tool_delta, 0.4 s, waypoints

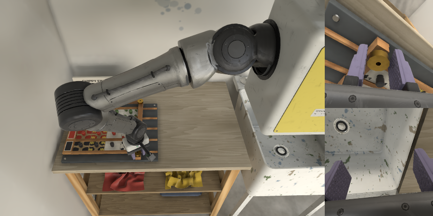R 565 715 642, -13 99 -2, -95 -13 -27, 94. L -102 869 536, 0 100 0, -88 0 -48, 34. Base. Camera 1743, 0 74 67, 100 0 0

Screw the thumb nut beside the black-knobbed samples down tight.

R500500500 L500500500500500497484 B500500500
